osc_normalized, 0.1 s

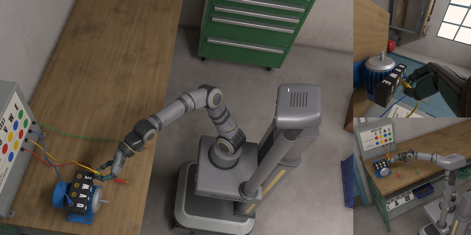R 547 310 183, 84 18 -52, -16 98 8, 7, tips 13 28 104, 21 48 105, 5 48 105. Base. Camera 318 751 1285, -1 -55 -84, -99 -12 9

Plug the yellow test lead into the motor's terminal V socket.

[0.095, 0.093, 0.042, 0.023, -0.171, 0.030, 1.00, 0.000, 0.000, 0.000, 0.000, 0.000, 0.000, 0.000, 0.000, 0.000, 0.000, 0.000, 0.000]
